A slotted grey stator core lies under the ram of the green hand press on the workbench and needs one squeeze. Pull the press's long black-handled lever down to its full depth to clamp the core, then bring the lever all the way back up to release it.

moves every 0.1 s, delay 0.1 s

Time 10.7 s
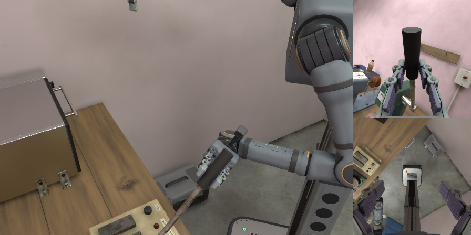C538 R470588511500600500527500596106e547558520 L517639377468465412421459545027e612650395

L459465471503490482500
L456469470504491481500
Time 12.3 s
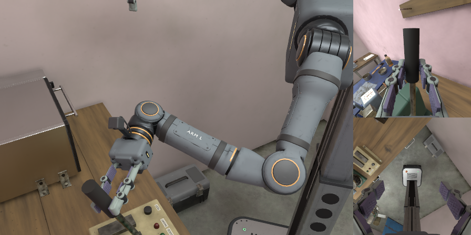C538 R470587510500600500527500596106e548558520 L467627349473515405408524530027e559634375

hold
R505501500
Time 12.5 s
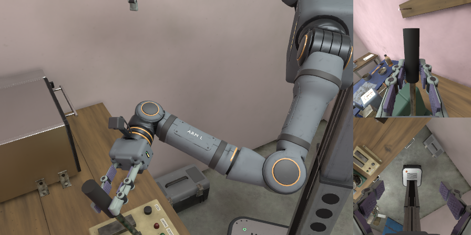C538 R471587510500600500527500596106e548558520 L467627349473516405408524530027e558635375

hold
L501495497499500500540
L501495497500500500540
L502495500500500500540
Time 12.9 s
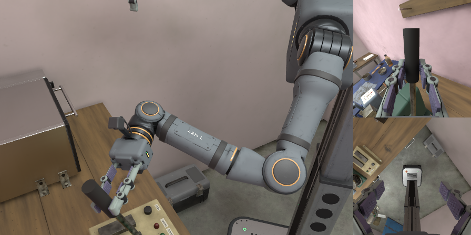C538 R471588510500600500527500596106e548558520 L467627349473516405408524530027e558635375

L503496506500500500540
L507495522500500500540
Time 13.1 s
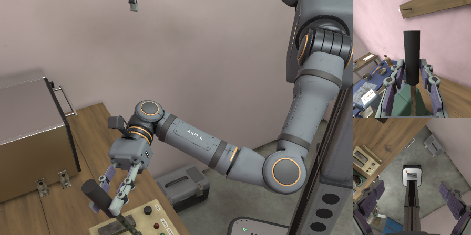C538 R471587510500600500527500596106e548558520 L467627348473516405408524530037e558634375

L512492539499500500540
L516490553499500500533
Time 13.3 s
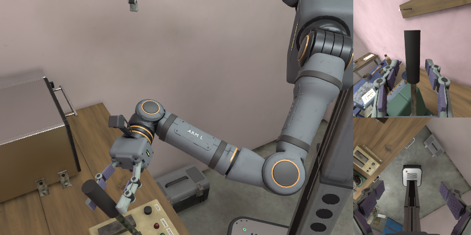C538 R471587509500600500527500596106e548558520 L468626350473516405408524530062e558636376

R505500503 L519489559
L517490550
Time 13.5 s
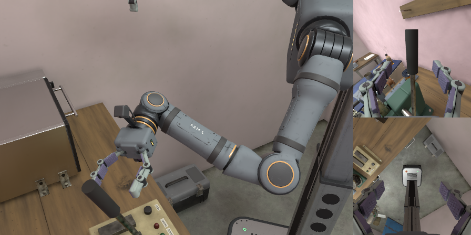C538 R471588510500600500527500596106e548558520 L470625358472516405408524531090e557641382

L511493530
hold
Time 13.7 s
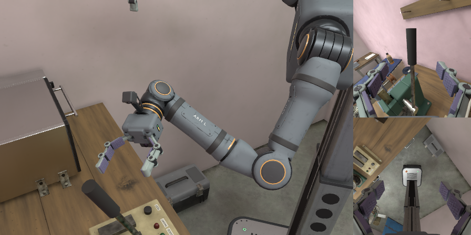C538 R471588510500600500527500596106e548557520 L473623368472516405408524531095e557647392

R504500499
hold
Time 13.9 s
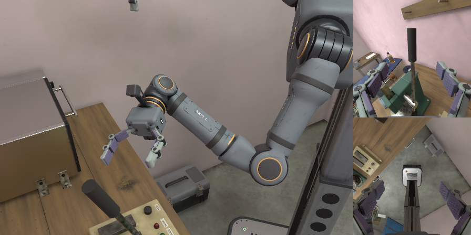C538 R471588510500600500527500596106e548557520 L474623371473515405408524531095e557649395

hold
L502498502
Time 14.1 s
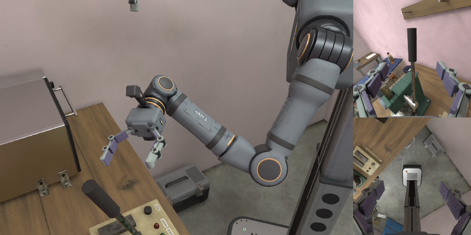C538 R471588509500600500527500596106e548557520 L473623371473515405408524530095e557649395

hold
L503497503
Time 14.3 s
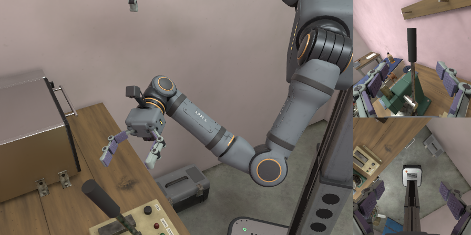C538 R471588510500600500527500596106e548557520 L473623371473515405408524530095e557649396

L504497503
hold
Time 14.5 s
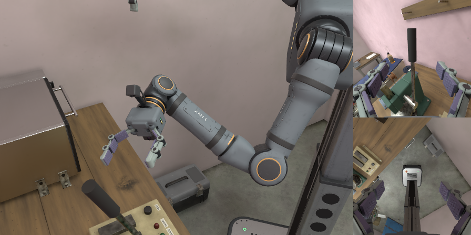C538 R471588510500600500527500596106e548558520 L474623371473515405408524530095e557649396

L503498502
hold
